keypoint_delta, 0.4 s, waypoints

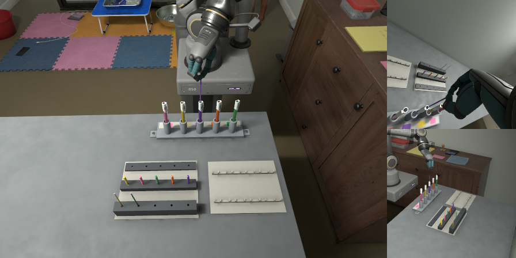R 9 379 454, -8 99 -9, -63 -12 -77, 0, tips 15 31 90, 16 43 92, 6 36 59. Base. Camera 602, -1 79 62, 100 2 0

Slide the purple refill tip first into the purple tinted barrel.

R500520500t500502499i500499499m500500501 B500500500
